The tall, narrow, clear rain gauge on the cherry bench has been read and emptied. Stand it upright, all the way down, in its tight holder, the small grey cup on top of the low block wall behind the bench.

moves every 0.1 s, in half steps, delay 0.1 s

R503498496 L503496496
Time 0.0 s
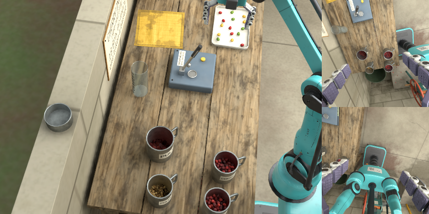C559 R669767498500600500599500485116e700765426 L559780493500600500599500485116e617758417

L496512500503498501500
L484538504505494502500
L469568509508488503500
L457592513511482503500
L450608517513476504500
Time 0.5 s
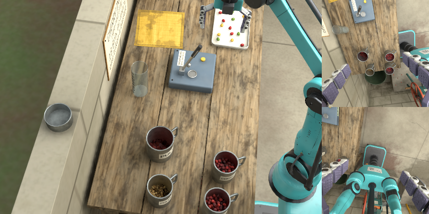C559 R669767498500600500599500485116e700765426 L555787494499600503599501489116e618758415

L447618520517472507500
L446620521520468508500
L446620521522466509500
L443620520522464509500
L443620520524462508500
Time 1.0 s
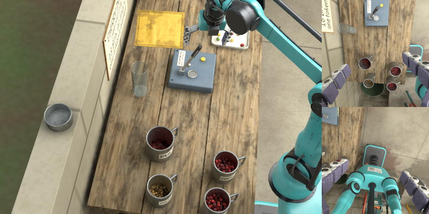C559 R669767498500600500599500485116e700765426 L544813499493599514599505510116e620757411

L444620522525460510500
L444620522525460510500
L444618522525460510500
L442618523525460510500
L442618523525460510500
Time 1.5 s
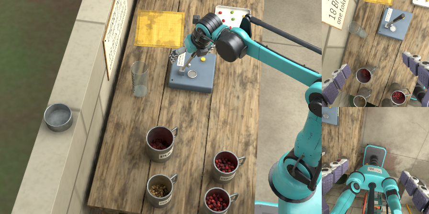C559 R669767498500600500599500485116e700765426 L532838504481594528592507539116e619757412

L443618525524462508500
L443618525522464509500
L443618525522466507500
L441618526520470508500
L441616526517472507500
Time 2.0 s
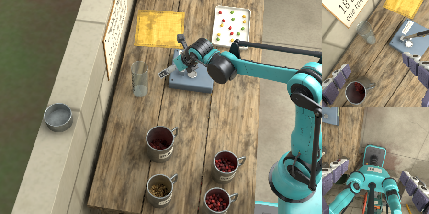C559 R669767498500600500599500485116e700765426 L518866511466587537577503564116e605761424

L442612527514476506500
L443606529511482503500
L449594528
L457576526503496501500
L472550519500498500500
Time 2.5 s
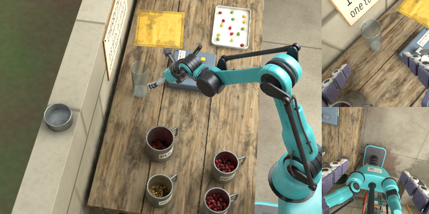C559 R669767498500600500599500485116e700765425 L507887516459583538569500573116e592770436

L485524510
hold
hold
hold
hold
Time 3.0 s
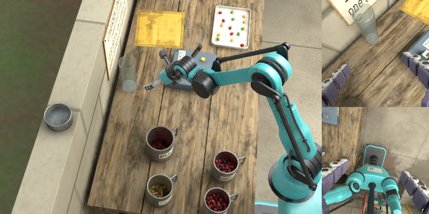C559 R669767498500600500599500485116e700765425 L504892518459583538568500573116e587775441

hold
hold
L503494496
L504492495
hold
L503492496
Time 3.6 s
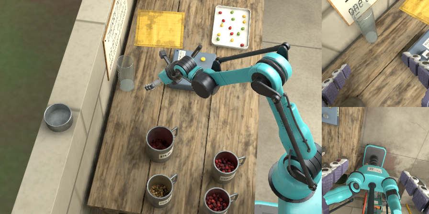C559 R669767498500600500599500485116e700765425 L504892518459583538568500573116e587775441

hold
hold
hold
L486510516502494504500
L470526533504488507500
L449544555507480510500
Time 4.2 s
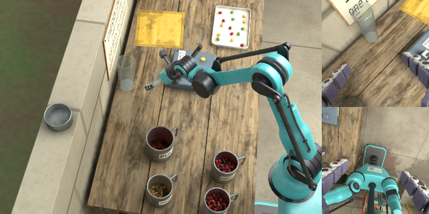C559 R669767498500600500599500485116e700765425 L504892519459583538568500574116e587775441

L435554567509472513500
L425556572511464517500
L419558570513462520500
L415556566513462520500
L410556562512466519500
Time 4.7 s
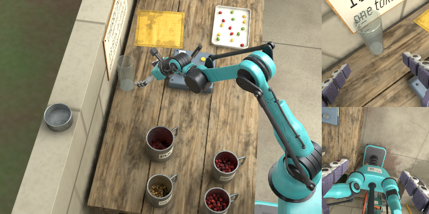C559 R669767498500600500599500485116e700765425 L490903532444576533552501585116e579790454

L413552554509476513500
L419546544
L435534531502494504500
L452522520
L471510510
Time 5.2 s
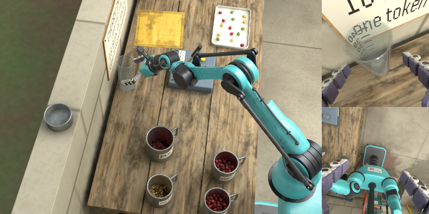C559 R669767498500600500599500485116e700765425 L473914543434570527537500593116e571810464

hold
hold
L499496498501500502460
L501496497501500502460
L501496497500500500460
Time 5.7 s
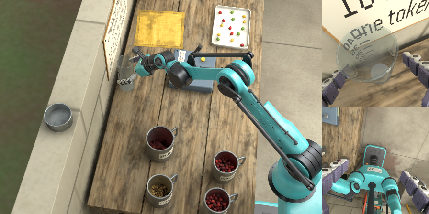C559 R669767498500600500599500485116e700765425 L469916544433569526537500593116e570815465

hold
L502494499500500500460
hold
hold
hold
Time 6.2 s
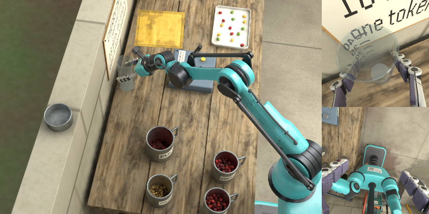C559 R669767498500600500599500485116e700765425 L469916545433569526537500593076e570815465

L503496496
hold
L503496496500500500494
hold
L501496497
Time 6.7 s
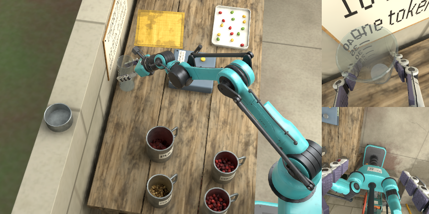C559 R669767498500600500599500485116e700765425 L469916544433569526537500593070e570815465

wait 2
L501472497
L502444495
L503408492
L503382485
L506364477
L506356468
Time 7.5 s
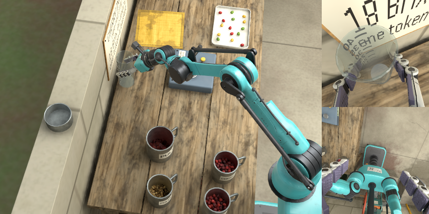C559 R669767498500600500599500485116e700765425 L469905544433570526537500593070e572807462

L506356459
L506356450501498502500
L505360444
L505362435501496502500
L503366427
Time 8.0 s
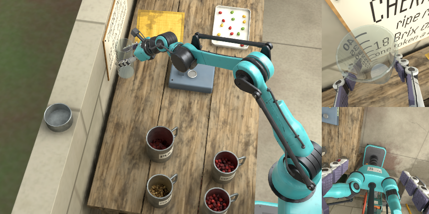C559 R669767498500600500599500485116e700765425 L470877536433570526537500593070e579787452

L502370420500496500500
L501376414500496500500
L498380409
L496384403501496502500
L491386399501496502500
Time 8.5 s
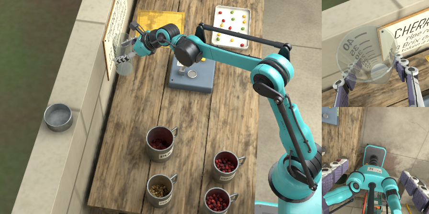C559 R669767498500600500599500485116e700765425 L470851520433570524534500594070e589772438

L488390396501496502500
L483394392501496502500
L478400387501496502500
L473404386501496502500
L468410384500496500500
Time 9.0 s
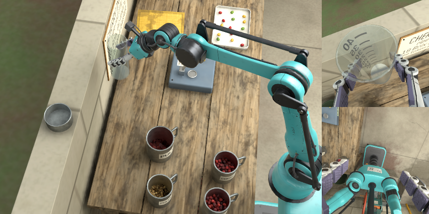C559 R669767498500600500599500485116e700765425 L467827497432570523532500595070e599763422

L462414382
L457420381498496501500
L452424381499496503500
L447430383
L444436390
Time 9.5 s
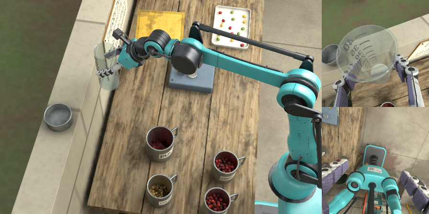C559 R669767498500600500599500485116e700765426 L459812476432570521530500595070e600761416

L445448405501498502500
L455460424
L471474452
hold
hold
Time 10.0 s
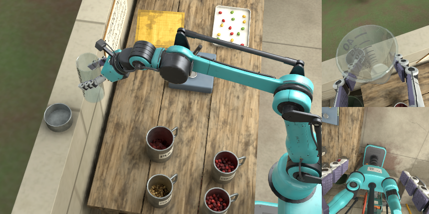C559 R669767498500600500599500485116e700765426 L449803458431569521529500596070e596762413

hold
L503496496
hold
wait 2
L504496495
hold
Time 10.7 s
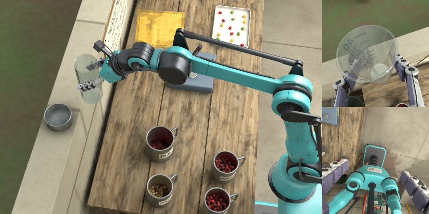C559 R669767498500600500599500485116e700765426 L448803457431569521529500596070e596763413

hold
L502496495
hold
hold
hold
L482494487500496500500
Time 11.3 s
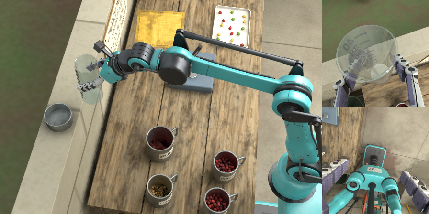C559 R669767498500600500599500485116e700765426 L448803456431569521529500596070e596763413

L460492474500494500500
L430492459500490500500
L414494450500488500500
L405498445500486500500
L407500446499486503500
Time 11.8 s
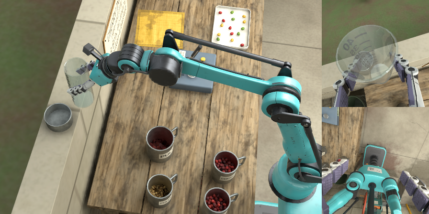C559 R669767498500600500599500485116e700765426 L439802452431570518525500597070e587766414

L419504451499490503500
L433508458499492503500
L452514468
L468516476
L482520487
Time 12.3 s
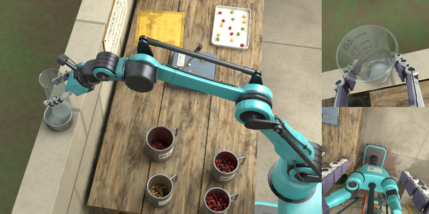C559 R669767498500600500599500485116e700765425 L423804443429570512518501598070e572776415

L494520492
L501524497
L504526498
L504530498
L503530496
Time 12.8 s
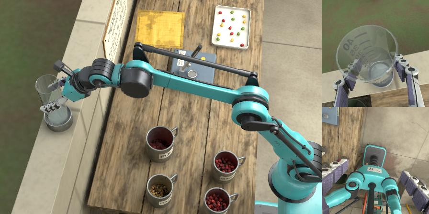C559 R669767498500600500599500485116e700765426 L420810441429569512517501599070e570777414

L503528496
L503524496
L503520496
L503516496
L503510496
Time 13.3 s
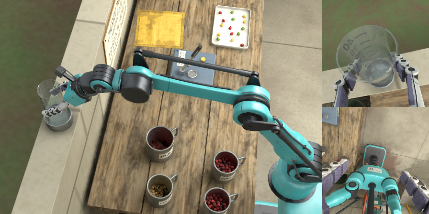C559 R669767498500600500599500485116e700765426 L420816441429569512517501599070e571777414

L503506496
hold
hold
hold
hold
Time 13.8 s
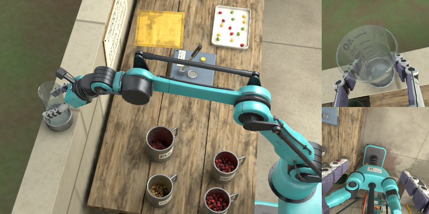C559 R669767498500600500599500485116e700765426 L420818441429569512517500599070e571777414

L501500497500500500540
L501498497500500500540
L501498497500500500540
L505496497500500500540
L526486494500500500529
L551476490
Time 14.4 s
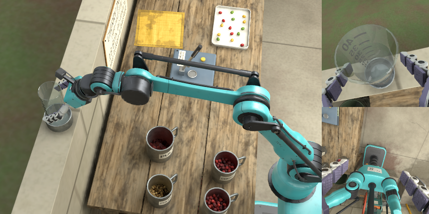C559 R669767498500600500599500485116e700765426 L420818441429569512517500599111e571777414

L581464483
L602456479
L616452477
L616452477
L604458479
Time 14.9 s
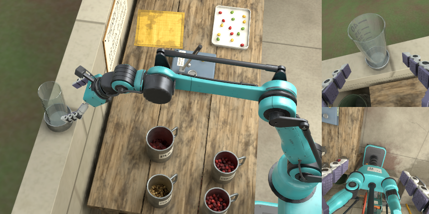C559 R669767498500600500599500485116e700765426 L438811438428569512517500599116e586766411

L585464481
L554476488
hold
hold
hold
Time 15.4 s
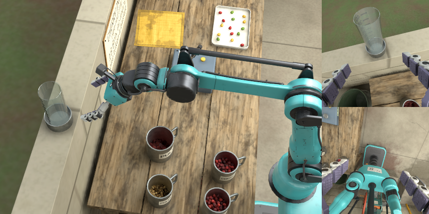C559 R669767498500600500599500485116e700765426 L451806436429569512517500599116e602760409

hold
hold
hold
hold
L503494496
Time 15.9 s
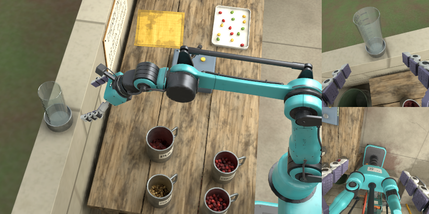C559 R669767498500600500599500485116e700765426 L451806436429569512517500599116e602760409

hold
hold
hold
hold
hold
hold
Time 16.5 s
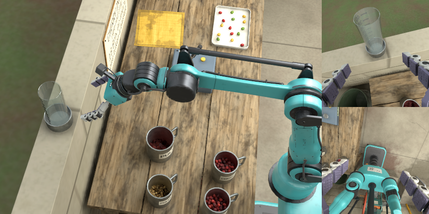C559 R669767498500600500599500485116e700765426 L451805436429569512517500599116e602760409

hold
hold
hold
hold
hold
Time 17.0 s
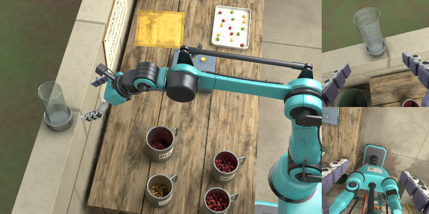C559 R669767498500600500599500485116e700765426 L451806436429569512517500599116e602760409

done
